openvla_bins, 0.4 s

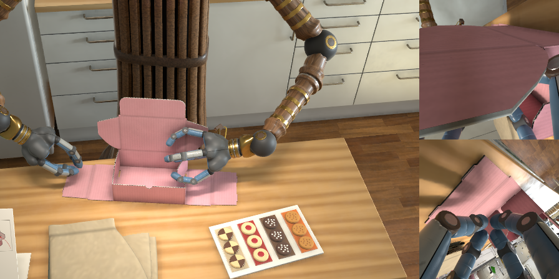R -428 85 1917, 71 51 49, 71 -48 -52, 11, tips 0 -16 179, 16 0 179, 0 15 179, -16 0 179. L -111 60 1888, -97 17 18, 19 4 98, 77, tips 0 48 179, 49 0 179, 0 -48 179, -49 0 179. Base. Camera 2365, 5 -70 -71

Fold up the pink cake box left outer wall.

98 149 150 128 129 128 15 128 128 128 128 128 128 128 128 128 128 128 128 128 128 128 128 128 128 112 128 129 128 128 128 128 128 128 128 128 128 128 128 128 128
